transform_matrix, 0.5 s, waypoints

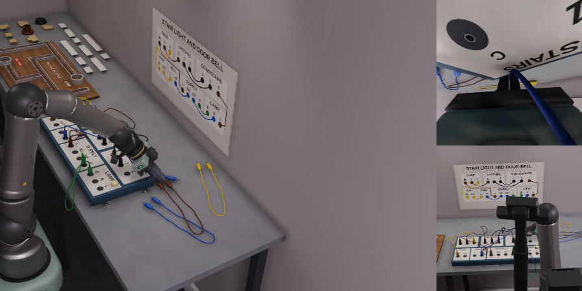R 525 15 16, 52 -34 -78, 54 84 0, 3. Base. Camera -151 -1177 1168, 49 64 -59, 83 -55 9
matrix: -0.659 0.539 0.525 0.525 0.420 0.842 -0.337 0.015 -0.624 -0.002 -0.782 0.016; gripper: 0.003
base: 0.000 0.000 0.000

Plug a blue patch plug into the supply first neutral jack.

matrix: -0.662 0.540 0.520 0.531 0.421 0.842 -0.337 0.026 -0.620 -0.004 -0.785 0.024; gripper: 0.000
